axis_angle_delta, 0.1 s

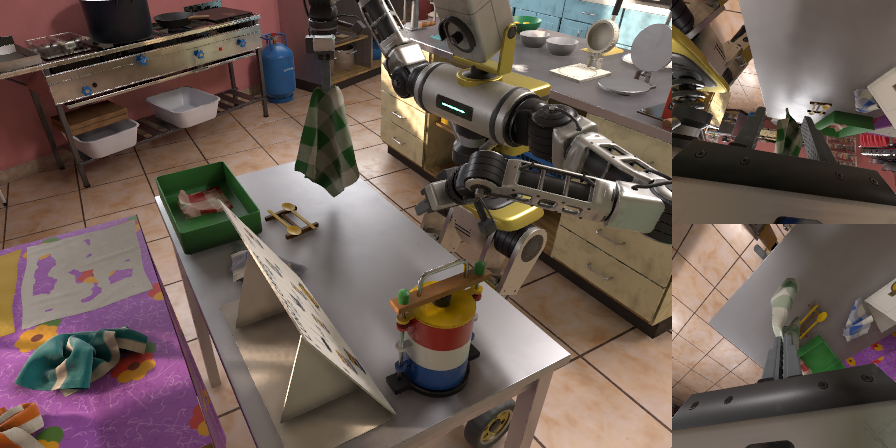R 299 -252 359, -1 0 -100, 55 84 -1, 2. L 298 154 208, -13 -69 -71, 98 -18 0, 51. Base. Camera 920 800 757, -43 -71 -56, -84 53 -4

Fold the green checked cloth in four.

right position: 0.3 3.1 0.4; rotation: -0.01 -0.01 -1.00 3.4; gripper: 0.0
left position: 0.0 0.0 0.0
